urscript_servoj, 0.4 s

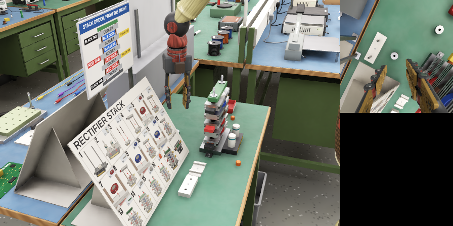R joints 22 47 31 63 0 38 -125, 673 -257 140, 1 -1 -100, -97 -23 0, 46. Torso joints 425. Camera 665 861 703, 3 -88 -48, -100 -2 -2
servoj([0.3809, 0.8191, 0.5329, 1.1075, -0.0037, 0.6685, -2.1778])
rq_move(166)
set_torso([0.425])

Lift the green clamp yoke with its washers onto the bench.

servoj([0.3855, 0.5279, 0.5851, 1.3485, -0.0028, 0.6762, -1.8556])
